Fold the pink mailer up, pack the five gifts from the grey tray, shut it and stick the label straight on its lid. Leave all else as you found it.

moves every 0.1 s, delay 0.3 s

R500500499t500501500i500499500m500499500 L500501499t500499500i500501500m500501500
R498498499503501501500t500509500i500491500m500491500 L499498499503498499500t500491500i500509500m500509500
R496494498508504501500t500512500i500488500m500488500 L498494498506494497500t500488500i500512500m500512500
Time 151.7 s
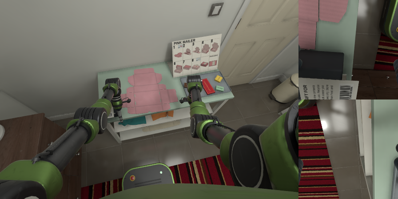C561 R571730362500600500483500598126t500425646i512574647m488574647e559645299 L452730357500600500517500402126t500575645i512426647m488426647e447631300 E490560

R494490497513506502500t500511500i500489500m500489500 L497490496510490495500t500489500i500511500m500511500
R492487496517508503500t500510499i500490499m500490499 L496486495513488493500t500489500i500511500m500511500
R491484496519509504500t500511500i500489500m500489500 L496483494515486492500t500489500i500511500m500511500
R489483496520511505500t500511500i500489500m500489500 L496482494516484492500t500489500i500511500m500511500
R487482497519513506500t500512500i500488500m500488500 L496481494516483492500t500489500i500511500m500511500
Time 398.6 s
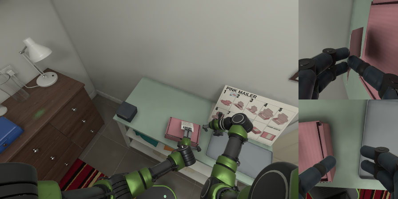C555 R595712339504599513595500468034t500474645i512525646m488525647e560657251 L559710339530530590490595471000t500507644i512493646m488495646e467654253 E500554

L499500499
hold
R496500501
R483501514497500501500 L499503499500503501500
R468502529495500502500 L499506500500506502500
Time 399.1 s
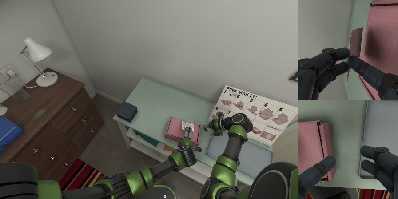C555 R596712339504599513595500468034t500474645i512525646m488525647e560657251 L560710339530530590490595471000t500507644i512493646m488495646e468654253 E500554

R457503542492500502500 L499506500
R455503544492500502500
R466501531
R481500515
R493499503500500501500
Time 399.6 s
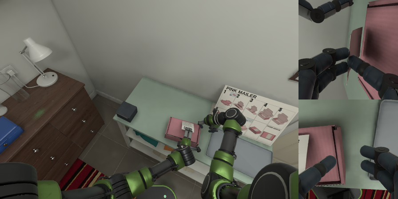C555 R588713346503600508595500468034t500474645i512525646m488525647e561656257 L560712339534531589487595472000t500507644i512493646m488495646e467654254 E500554

hold
L499500498t500495498m500507497
hold
hold
hold
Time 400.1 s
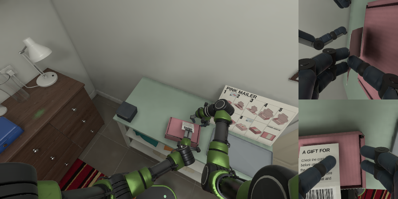C555 R579713354501600503595500468034t500474645i512525646m488525647e562654264 L560712339535531589487595472000t500507644i512493646m488495646e467654253 E500554

L499500500
R498500499
hold
R498500499
hold
hold
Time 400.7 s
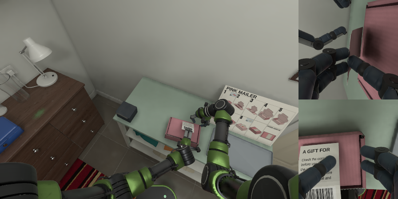C555 R579713354501600503595500468034t500474645i512525646m488525647e562654264 L560712339535531589487595472000t500508644i512493646m488495646e467654253 E500554

R486504503 L499503499501501501500
R472508507 L499506498
R462515509 L498509497501502501500
R462518509 L498511496
R473515505 L497514494
R485508502 L497516493500500500500
L497516492
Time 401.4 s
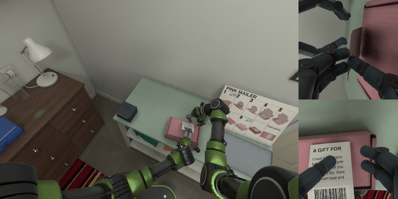C555 R573715357501600503595500468034t500474645i512525646m488525647e561654264 L560713339535531588486595473000t500508644i512493646m488495646e468654253 E500554

R498502498 L498514492
R499508498 L497511494
R498516498 L497509496
R498521498
R499520498 L498503498
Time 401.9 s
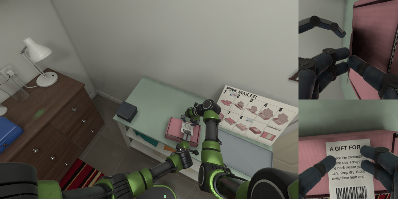C555 R566719358501600503595500468034t500474645i512525646m488525647e559654265 L559719337535531588486595473000t500508644i512493646m488495646e469653253 E500554

R499514498
hold
hold
hold
Lt500496498i500504498m500505498
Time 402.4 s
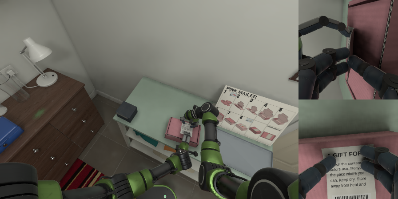C555 R566726358501600503595500468034t500474645i512525646m488525646e560654265 L559722336536531588486595473000t500508644i512493646m488495646e469653253 E500554

Lt500499499i500501499m500502499
Lt500501500i500499500m500499500
Rm500501501 Lt500502500i500498500m500498500
Rt500499501 Lt500503500i500496500m500496500
Lt500504500i500496500m500496500
hold
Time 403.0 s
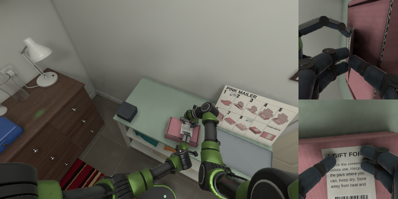C555 R566726358501600503595500468034t500474645i512525646m488525646e560654266 L559722336536531588486595473000t500509644i512493646m488495646e469653254 E500554

Lt500502500m500498500
R499502498 Lt500502500
R498496495 Lt500501500
R496491490
R492490480
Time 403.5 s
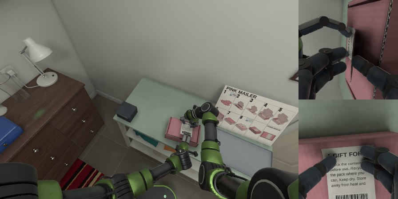C555 R566726358501600504595500468033t500474645i512525646m488525646e560654266 L559722336536531588486595473006t500513645i512489646m488491646e469653254 E500554

R490495472
R491505475t500500499
R494511484
R497510494 L498499496t500499500
L497499493
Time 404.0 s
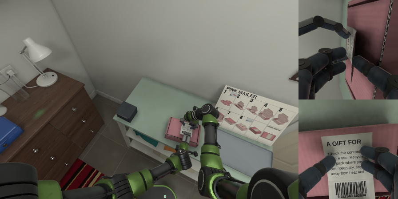C555 R564723353501600504595500468035t500473646i512525646m488526647e558656259 L559722336536531588486595473007t500514645i512489646m488490646e469653253 E500554

Rm500499499 L495499488
L494499483
Rt500501501m500499500 L491499475t500495498
Rt500501500i500498500m500499500 L490499470
Rt500504499i500496499m500496499 L492499475t500495498i500499500m500498500
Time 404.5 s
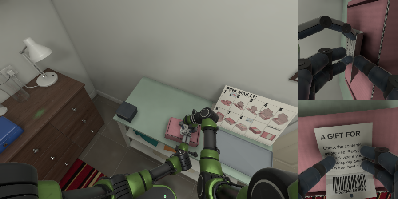C555 R563726349501600503595500468035t500473645i512525646m488526647e557656257 L558722335535531588485595473010t500517646i512489646m488490646e468654253 E500554

Rt500499500i500500501m500501500 L495500486t500499500m500497500
Rt500499501m500501501 Lt500502501i500498501
Ri500502501m500502501
R499501499i500503500 Lm500499501
Rt500499500
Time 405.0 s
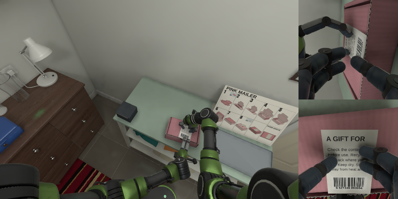C555 R563726350501600503595500468030t500476644i512523646m488523646e557656257 L556721326536531588486595473006t500512644i512488646m488489646e462656249 E500554

hold
hold
Ri500499500 L499500498
hold
Rm500501500
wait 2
L480499508
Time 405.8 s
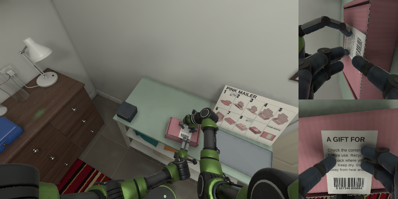C555 R563726350501600503595500468033t500474645i512525646m488525647e557656257 L556721326536531588486595473010t500514645i512487647m488487647e462656248 E500554

R499500499 L463498518
Rt500499500 L453501526
L458506526
L472511520
L485514512
hold
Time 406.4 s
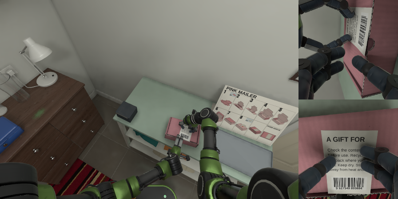C555 R563726350501600503595500468034t500474645i512525646m488525646e557656257 L545721332536531588485595472010t500514645i512487647m488487647e455657247 E500554

hold
R499500500500499500500t500501500 L499502499
R499500501500498500500 Lt500502501
R499500503500497500500
R500500503500496500500 Lt500503501
